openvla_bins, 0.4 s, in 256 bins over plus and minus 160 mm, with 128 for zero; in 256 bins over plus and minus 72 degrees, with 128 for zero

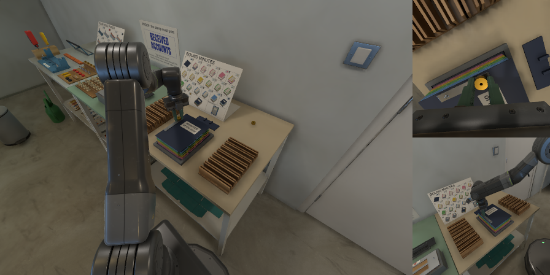R -142 -103 926, 1 70 71, 88 -35 34, 22. Base. Head -44 45. Camera 1462, 0 -70 -71

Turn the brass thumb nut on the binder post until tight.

127 128 128 128 137 137 86 128 128 128 128 128
